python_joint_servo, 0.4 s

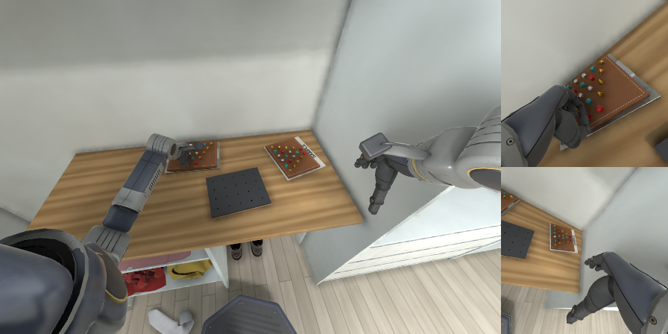R joints 58 94 -56 127 80 -100 64, 388 -182 298, 0 0 -100, 100 2 0, 96, tips 15 -12 123, 21 106 124, 4 106 125, -13 107 122, -28 104 102. L joints 55 44 -58 76 23 -65 22, 591 386 25, 1 0 -100, -95 -32 -1, 0, tips 17 -40 105, 19 -51 106, 6 -43 74, -10 -40 66, -21 -39 60. Torso joints 561. Base. Camera 108 14 620, 65 13 -75, 19 -98 0
right.servo_j([1.009, 1.644, -0.970, 2.222, 1.390, -1.753, 1.122])
right.gripper.move(0.096)
right.move_thumb(0.015, -0.012, 0.123)
right.move_index(0.021, 0.106, 0.124)
right.move_middle(0.004, 0.106, 0.125)
right.move_ring(-0.013, 0.107, 0.122)
right.move_little(-0.028, 0.104, 0.102)
left.servo_j([0.953, 0.775, -1.006, 1.319, 0.406, -1.140, 0.392])
left.gripper.move(0.000)
left.move_thumb(0.017, -0.040, 0.105)
left.move_index(0.019, -0.051, 0.106)
left.move_middle(0.006, -0.043, 0.074)
left.move_ring(-0.010, -0.040, 0.066)
left.move_little(-0.021, -0.039, 0.060)
torso.move(0.561)
base.move(0.000, 0.000, 0.000)

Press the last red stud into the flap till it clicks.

right.servo_j([0.997, 1.646, -0.982, 2.209, 1.381, -1.749, 1.120])
left.servo_j([0.960, 0.748, -1.038, 1.262, 0.396, -1.072, 0.390])
left.move_thumb(0.023, -0.069, 0.082)
left.move_index(0.026, -0.025, 0.083)
left.move_middle(0.006, -0.043, 0.069)
left.move_ring(-0.010, -0.040, 0.061)
left.move_little(-0.020, -0.039, 0.056)
